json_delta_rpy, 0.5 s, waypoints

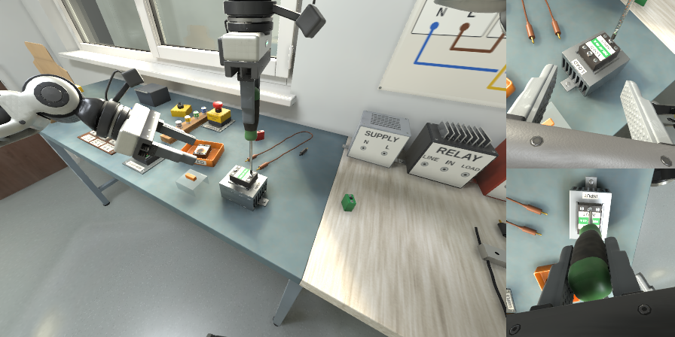R 442 48 250, 0 0 -100, -99 11 0, 29. L 430 181 164, 28 -76 -59, -94 -35 0, 64. Base. Head 6 42. Camera 123 9 398, 74 8 -67, 11 -99 0

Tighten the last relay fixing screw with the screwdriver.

{"right": {"position": {"x": 2.3, "y": 0.3, "z": 0.0}, "rotation": {"roll": 0.0, "pitch": 0.0, "yaw": 67.1}, "grip": 0.17}, "left": {"position": {"x": 0.0, "y": 0.0, "z": 0.2}}}
